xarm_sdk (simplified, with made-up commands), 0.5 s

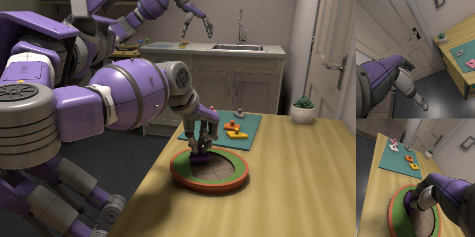R 447 -164 57, 2 1 -100, 72 70 2, 6, tips 15 35 125, 24 56 126, 6 56 126, -10 40 63. L 426 499 278, 0 0 -100, -100 0 0, 96, tips 15 12 123, 21 -106 124, 4 -106 125, -13 -107 122. Base. Camera 441 -824 381, -7 93 -35, 100 7 1
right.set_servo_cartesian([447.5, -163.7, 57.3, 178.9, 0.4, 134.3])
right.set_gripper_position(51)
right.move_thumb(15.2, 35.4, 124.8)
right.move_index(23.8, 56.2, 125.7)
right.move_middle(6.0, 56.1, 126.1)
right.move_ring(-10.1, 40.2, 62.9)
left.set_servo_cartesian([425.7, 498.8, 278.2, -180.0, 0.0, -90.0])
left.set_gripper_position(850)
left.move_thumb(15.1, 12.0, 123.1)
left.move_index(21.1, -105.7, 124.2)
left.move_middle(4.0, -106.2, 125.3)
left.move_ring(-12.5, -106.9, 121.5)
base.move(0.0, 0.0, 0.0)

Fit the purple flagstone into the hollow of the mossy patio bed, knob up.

right.set_servo_cartesian([445.5, -162.9, 46.7, 179.0, 0.3, 134.3])
right.set_gripper_position(0)
right.move_thumb(15.4, 39.0, 124.1)
right.move_index(24.0, 54.1, 124.8)
right.move_middle(5.9, 54.0, 125.2)
right.move_ring(-10.1, 40.3, 62.8)
left.set_servo_cartesian([425.4, 498.6, 278.0, -180.0, 0.0, -90.0])
